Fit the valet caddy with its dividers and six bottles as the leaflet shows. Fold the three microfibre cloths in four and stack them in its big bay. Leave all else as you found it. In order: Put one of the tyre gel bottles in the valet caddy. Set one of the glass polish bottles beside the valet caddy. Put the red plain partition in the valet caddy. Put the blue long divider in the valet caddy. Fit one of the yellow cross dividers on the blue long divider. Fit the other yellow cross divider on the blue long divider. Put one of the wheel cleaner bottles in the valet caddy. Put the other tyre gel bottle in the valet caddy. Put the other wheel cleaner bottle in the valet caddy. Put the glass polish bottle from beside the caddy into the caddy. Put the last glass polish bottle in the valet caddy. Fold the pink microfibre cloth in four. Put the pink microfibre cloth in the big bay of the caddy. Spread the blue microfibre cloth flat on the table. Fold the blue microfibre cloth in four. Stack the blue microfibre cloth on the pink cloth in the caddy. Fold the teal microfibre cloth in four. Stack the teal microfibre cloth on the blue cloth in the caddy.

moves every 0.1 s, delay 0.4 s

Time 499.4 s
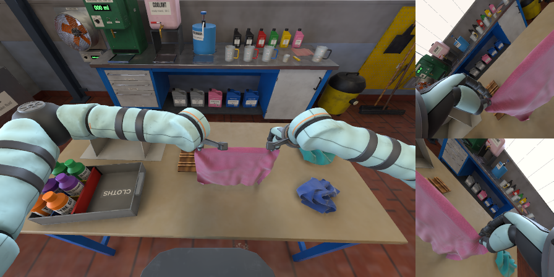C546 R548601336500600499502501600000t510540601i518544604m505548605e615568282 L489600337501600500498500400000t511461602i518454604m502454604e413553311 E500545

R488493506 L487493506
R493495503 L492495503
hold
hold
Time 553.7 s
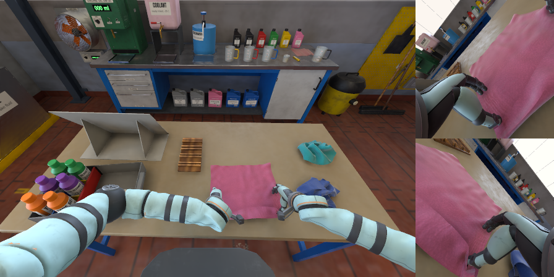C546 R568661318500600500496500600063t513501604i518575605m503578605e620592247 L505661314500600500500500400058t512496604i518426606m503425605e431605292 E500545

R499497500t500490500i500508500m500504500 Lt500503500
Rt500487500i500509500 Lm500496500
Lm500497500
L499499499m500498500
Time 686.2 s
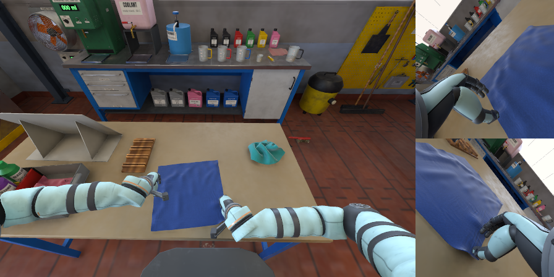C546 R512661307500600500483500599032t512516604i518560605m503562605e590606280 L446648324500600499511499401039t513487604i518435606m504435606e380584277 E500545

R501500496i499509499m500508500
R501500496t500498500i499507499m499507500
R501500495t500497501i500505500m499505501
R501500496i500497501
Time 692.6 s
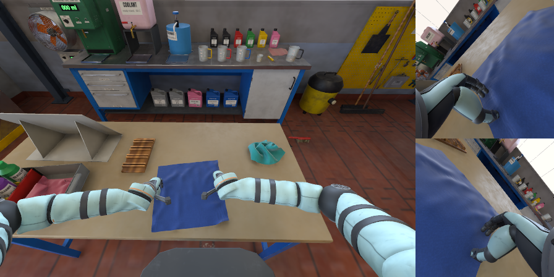C546 R506661334500600499488501599040t513514604i518565605m503566605e580601290 L445661326500600500512500401039t513487604i518435606m504435605e383590275 E500545

R501502499 L500501499
Rt500505500i500497500m500499500 Lt500496500i500503500m500501500
Rt501517497i500489498m500495499 Lt501486498i500510498m500505499
R500501499t502528492i499482496m500491498 L500502499t502476494i499516496m500508498
Rt502527491i499482496m500490498 Lt502477494i499515496m500509498
Rt502520493i500486497m500491499 Lt502482494i499512497m500508499
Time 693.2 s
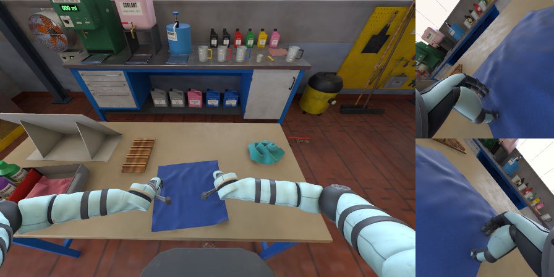C546 R506661334499600500488500599040t513513604i518565605m503565605e580602291 L445661326500600501512501401039t513487604i518435606m504435605e383591276 E500545

R501500498t500505500i500495499 Lt500495499i500505499
R501500498t499498502i500498500m500497501 Lt499502502i500501501m500501501
Rt499496502i500499500 L501500499t499504502m500500501
R500501499t499494503i500500501m500499501 Lt499506502i500499501
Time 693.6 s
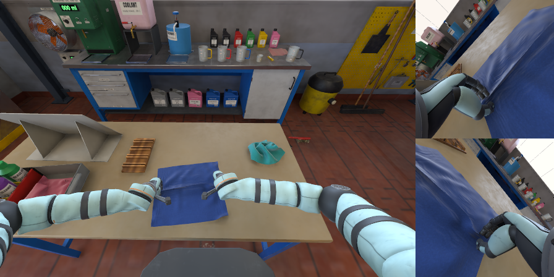C546 R506662334500600500488500599005t514536599i517550602m503557603e580602290 L445662326500600500512500401009t514467600i517448603m504442603e384591275 E500545

Rt499494503i500501501 Lt499505502m500500501
Rt500495502i500502501 Lt499505502i501498501
R501502499i500503501m500501501 Lt499504502m500499502
Rt500496501 Lt500504501i501497501
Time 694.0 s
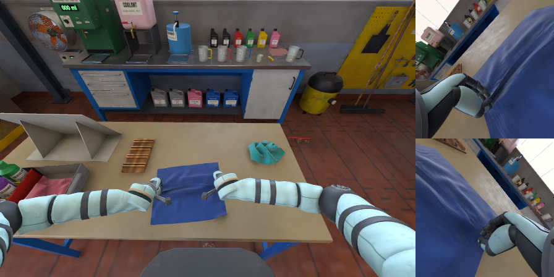C546 R506662334499600500488500599002t514536600i517549603m503553603e580602290 L445662326500600500512500401005t514466601i517450603m504446603e384591276 E500545

Rt500493502i500506502m500503502 Lt500506501i500496501m500497501
R501501499t499490502i500508502m500505502 Lt500508501i500494501m500496501
Rt499490502i500509502m500506502 Lt500508501i500494501m500495501
Rt500490501i501508501m500506501 Lt500508501i500494501
Rt500492501i501507501m500506501 L500501499t500507501i500495501m500496501
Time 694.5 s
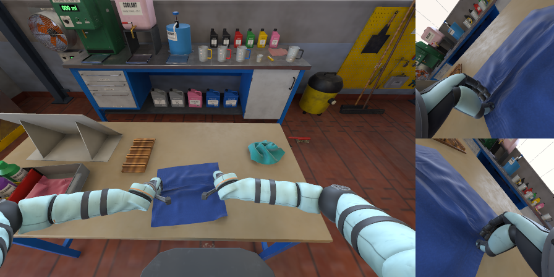C546 R506662334499600500488500599006t513532602i517549603m503552603e580602291 L445662327500600500512500401010t513470603i518449604m504447604e384591276 E500545

Rt500493501i501506501 Lt499506501i500495501m499496501
Rt500494501i500506501m500504501 L500501500t499505501
R500501499t500503500i500499500m500500501 Lt500500501i500499501m500499501
Rt501516496i499491498m500495499 Lt501486497i500509498m500504499
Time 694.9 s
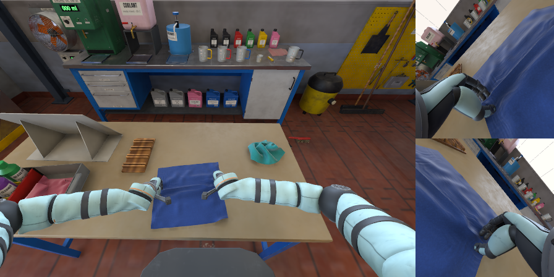C546 R506661334499600500488500599021t513523604i518556605m503557605e580602291 L445662327500600500512500401021t513477604i518444605m504443604e383591276 E500545

Rt503528490i499483494m500491497 L500501499t503472490i499518494m501509497
Rt504531486i499480492m500489496 Lt504465484i499523491m501513496
R501500499t503524487i500484493m500491497 L501499499t503474486i499517492m500511496
R501500498t503520489 L501499499t503480489m500507498
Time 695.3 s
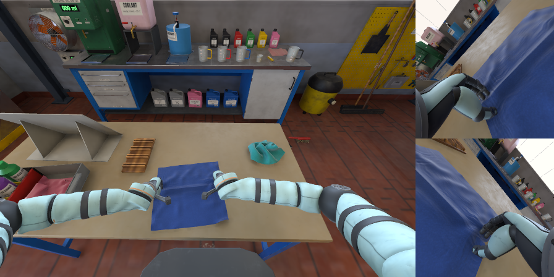C546 R506661334499600500488500599026t513520604i518558605m503559605e580602291 L445661327500600500512500401026t513480604i518441605m503441605e383591276 E500545

Rt502517491i499486494m500496499 Lt503483491i501514495m500505499
Rt502512495i496489497m500497500 L501500499t503487494i503511497m500503500
R500501499t501506498i497493498m500499501 L500501499t502491497i503509498m500502500
R501502500t501502500i499495499 L500502499t501495499i502506499m500501500
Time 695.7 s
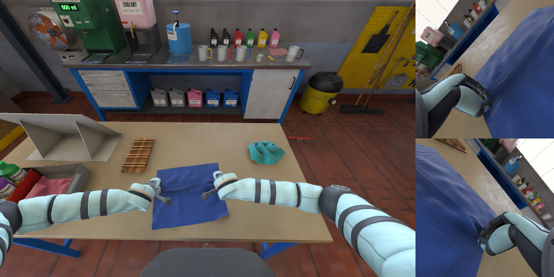C546 R507662334500600500488500599000t514538600i519548603m503549602e580602290 L445662326500600500512500401000t513462600i514452602m504451602e384591275 E500545

Rt502499501i500497499m501500501 Lt500498500i501504499m500501500
R501502500t501497502i499498500m500501501 Lt500500501i501502500m500500501
Rt501497502i499499500m500501501 L501502500t500500501
Rt501495502i500501501 L501501500t499503501i500500501m500499501
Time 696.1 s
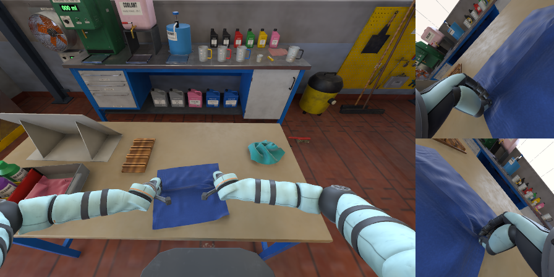C546 R506662334499600500488500599000t512539600i518548604m503549603e580602291 L445662326500600501512500401000t514463601i516452604m503451603e384591276 E500545

Rt501494503i500502502m500502502 Lt499505501i500496501m500497501
R501501499t502506498i500497499m500499500 Lt500492498i500504499m500502500
Rt503518492i499490495m500495498 L501501499t502480491i500511495m500506498
Rt504524488i499486493m501492497 Lt504472484i499518491m500509496
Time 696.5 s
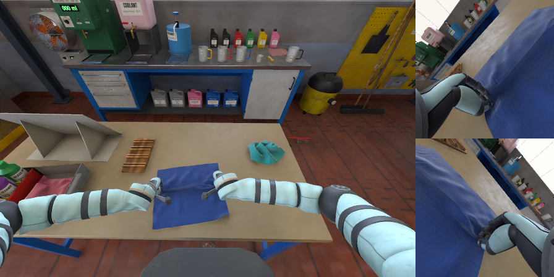C546 R506662334499600500488500599000t512535602i517547604m503549604e580602291 L445662327500600501512501401001t514465603i517453604m504452604e384591276 E500545

Rt505528484i499482491m501491496 Lt504471482i499519490m501510495
Rt505529482i499481490 Lt504471482
Rt505530482i499480490m500491496 Li498519490
Lt504471482i499520490
Rt506529481i498480489
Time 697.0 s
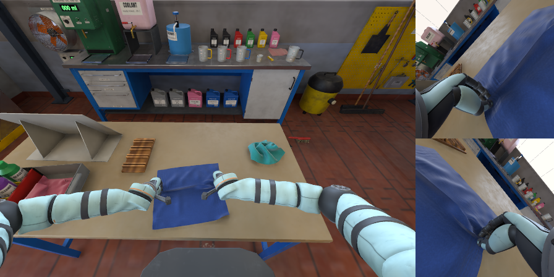C546 R506662334499600500488500599000t512536602i517547604m503547603e580602290 L445662326500600500512500401000t513464602i518454604m503453604e384591276 E500545

Rt506530481i498479489m501490495
Lm499509496
L500502499
hold
Lm500510495
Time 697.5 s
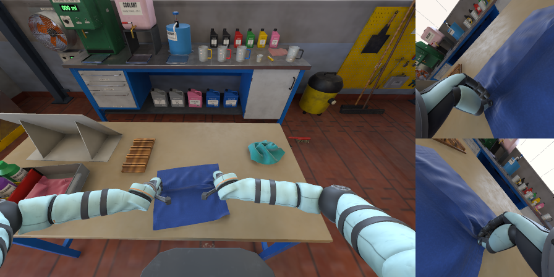C546 R506662334499600500488500599000t512537602i518546604m503546604e580602290 L445662326500600500512500401000t513464602i517453604m505453603e384591276 E500545

hold
Li500521489
Lt505470481
R500498499 L500498499
R501493499 L500492499
R501486499 L500485500
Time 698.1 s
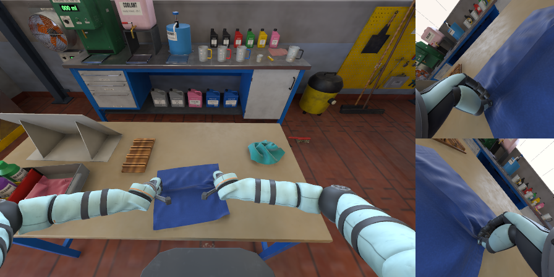C546 R506662334499600500488500599000t512537602i518546604m505547604e580602291 L445662327500600500512500401000t513464602i517453604m503454604e384591276 E500545

R501480499 L500478499
R501477499 L500475499
R500475499501501499500 L501473500500501501500
R500475500 L500473502e495484507
R500475501e501490508 L500473503500501500500
